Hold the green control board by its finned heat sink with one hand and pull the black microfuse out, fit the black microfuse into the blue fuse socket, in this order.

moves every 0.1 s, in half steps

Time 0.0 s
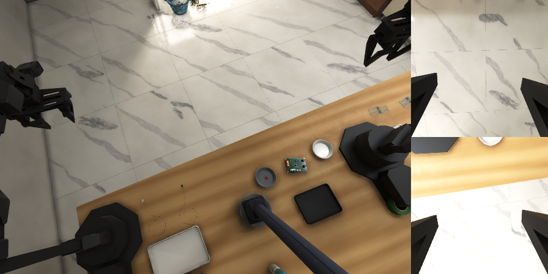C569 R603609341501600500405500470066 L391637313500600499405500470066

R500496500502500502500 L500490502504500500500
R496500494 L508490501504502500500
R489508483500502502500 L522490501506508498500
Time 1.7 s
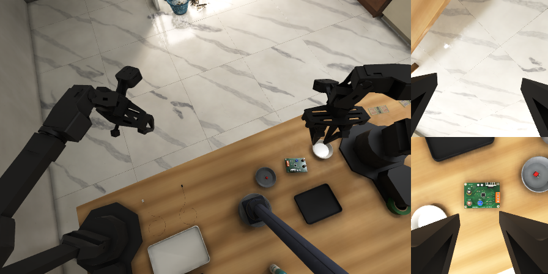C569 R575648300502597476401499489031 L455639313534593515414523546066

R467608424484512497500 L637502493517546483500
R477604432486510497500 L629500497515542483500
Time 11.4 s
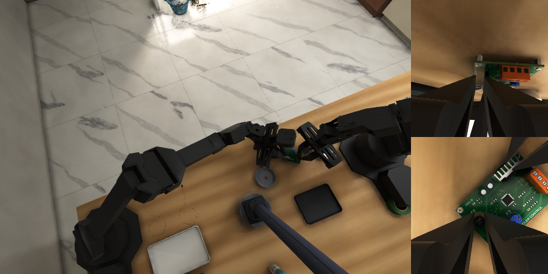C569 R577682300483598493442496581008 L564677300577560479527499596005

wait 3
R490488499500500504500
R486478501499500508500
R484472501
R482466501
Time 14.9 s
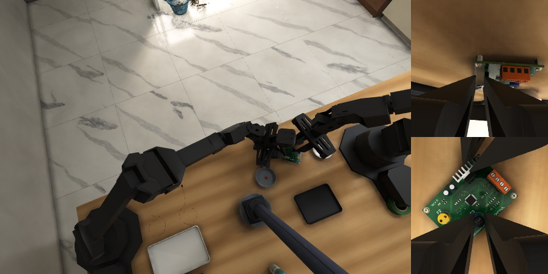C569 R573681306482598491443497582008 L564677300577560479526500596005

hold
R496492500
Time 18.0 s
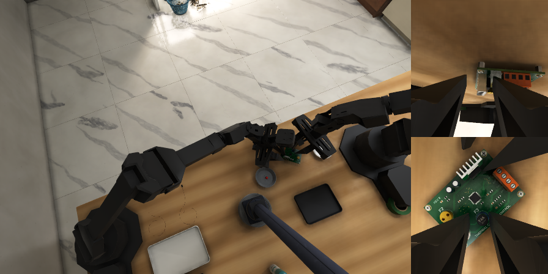C569 R574681306484598490442499581016 L563678300576561479526500596020

R486384495 L440350526
R496384496 L436346528
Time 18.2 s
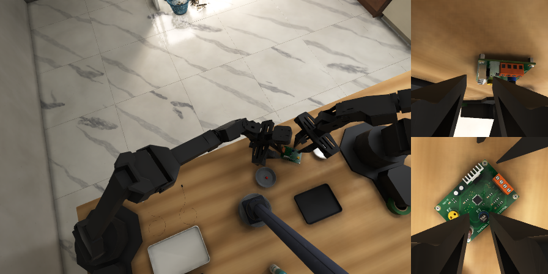C569 R574677306483598490442498582016 L560675301576561479526500596020

R504400496 L442366522
R504430498 L463396514
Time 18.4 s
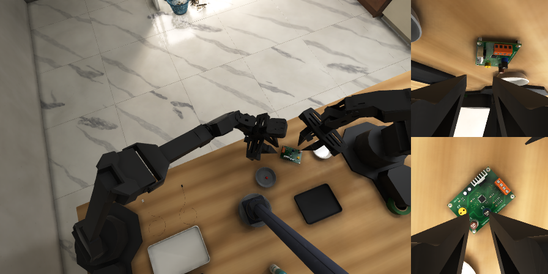C569 R575668305482598491442497581016 L554665304577560479526499596020

R498452500
L492436503505500492500
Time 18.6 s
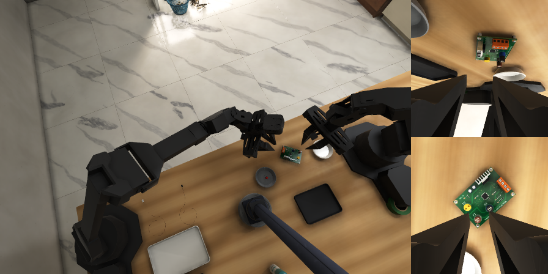C569 R575665305482598491442497581016 L552663304577560479526499597020

L498442502
hold
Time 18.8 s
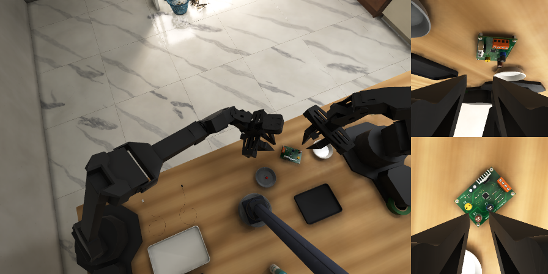C569 R576664305482598491442497581016 L552663304577560479526500596020

hold
hold
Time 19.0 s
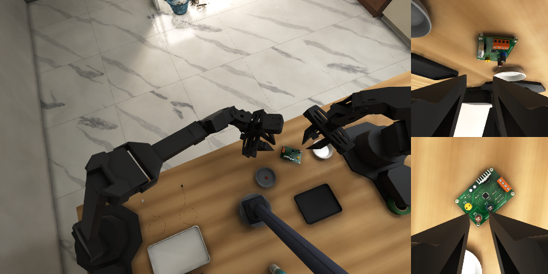C569 R576664305482598491442497581016 L551663304577560479526500596020

hold
hold
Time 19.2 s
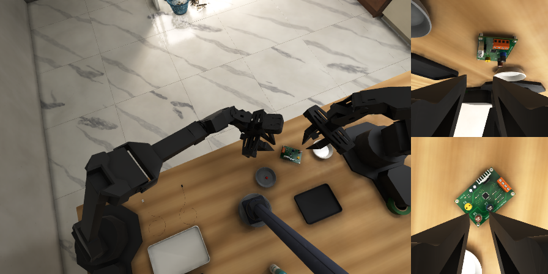C569 R576664305482598491442497581016 L551663304577560479526500596020

hold
hold
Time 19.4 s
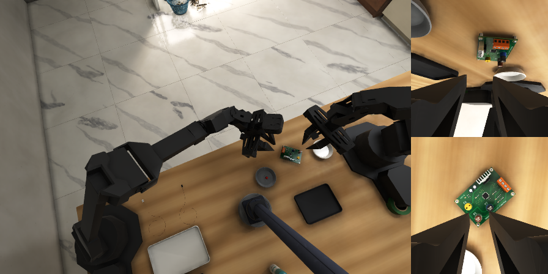C569 R576664305482598491442497581016 L551663304577560479526500596020

hold
hold
hold
hold
hold
hold
hold
hold
hold
hold
hold
hold
hold
hold
hold
hold
hold
hold
hold
hold
hold
hold
hold
hold
hold
hold
hold
hold
hold
hold
hold
hold
hold
hold
hold
hold
hold
hold
L502444504
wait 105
done
